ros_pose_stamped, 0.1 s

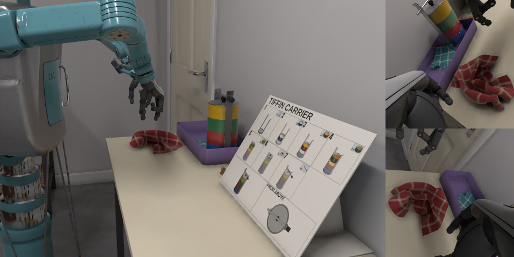R 436 42 932, -16 -14 -98, 72 66 -21, 29, tips 15 17 124, 15 77 125, 6 44 74. L 394 278 934, -20 6 -98, -95 25 20, 28, tips 15 -17 124, 15 -77 125, 6 -43 74. Base. Camera 436 -1185 1232, 12 96 -27, 99 -12 2
right_pose: {position: {x: 0.4364, y: 0.0420, z: 0.9321}, orientation: {x: -0.402, y: -0.909, z: 0.098, w: 0.045}}
right_gripper: {position: 0.0286}
right_thumb: {thumb_x: 0.0149, thumb_y: 0.0165, thumb_z: 0.1243}
right_index: {index_x: 0.0154, index_y: 0.0766, index_z: 0.1253}
right_middle: {middle_x: 0.0063, middle_y: 0.0437, middle_z: 0.0741}
left_pose: {position: {x: 0.3944, y: 0.2777, z: 0.9339}, orientation: {x: 0.606, y: -0.789, z: -0.084, w: 0.060}}
left_gripper: {position: 0.0279}
left_thumb: {thumb_x: 0.0148, thumb_y: -0.0172, thumb_z: 0.1239}
left_index: {index_x: 0.0154, index_y: -0.0766, index_z: 0.1253}
left_middle: {middle_x: 0.0063, middle_y: -0.0435, middle_z: 0.0740}
base: {forward: 0.0000, left: 0.0000, turn_left: 0.000}

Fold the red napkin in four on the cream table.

right_pose: {position: {x: 0.4380, y: 0.0452, z: 0.9280}, orientation: {x: -0.398, y: -0.913, z: 0.083, w: 0.040}}
right_gripper: {position: 0.0289}
right_thumb: {thumb_x: 0.0150, thumb_y: 0.0171, thumb_z: 0.1243}
right_index: {index_x: 0.0144, index_y: 0.0776, index_z: 0.1253}
right_middle: {middle_x: 0.0065, middle_y: 0.0438, middle_z: 0.0742}
left_pose: {position: {x: 0.3945, y: 0.2733, z: 0.9309}, orientation: {x: 0.609, y: -0.787, z: -0.081, w: 0.060}}
left_gripper: {position: 0.0281}
left_thumb: {thumb_x: 0.0150, thumb_y: -0.0175, thumb_z: 0.1239}
left_index: {index_x: 0.0154, index_y: -0.0761, index_z: 0.1253}
left_middle: {middle_x: 0.0063, middle_y: -0.0434, middle_z: 0.0740}
base: {forward: 0.0000, left: 0.0001, turn_left: 0.000}
